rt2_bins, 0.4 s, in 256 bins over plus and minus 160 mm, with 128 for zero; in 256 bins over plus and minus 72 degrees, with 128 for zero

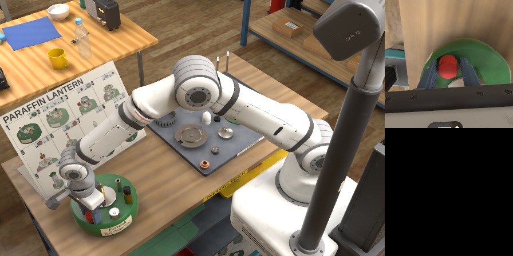R 383 528 86, 0 -1 -100, 98 21 0, 39. Base. Camera -321 721 1074, 56 -45 -69, -63 -78 0

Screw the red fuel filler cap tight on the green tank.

0 128 128 128 129 128 212 165 128 128 128
